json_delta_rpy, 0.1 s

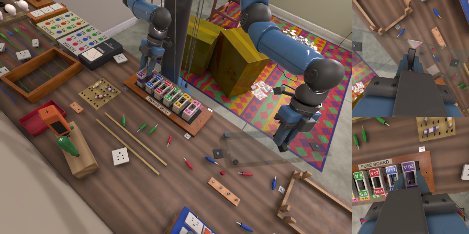R 420 -61 947, 37 -21 -91, -49 -87 0, 33. L 710 457 1054, 32 9 -94, 27 -96 0, 18. Base. Camera 1002 107 1529, -53 1 -85, -16 98 11

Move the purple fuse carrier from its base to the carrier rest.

{"right": {"position": {"x": 3.6, "y": -2.0, "z": 10.3}, "grip": 0.00}, "left": {"grip": 0.00}}
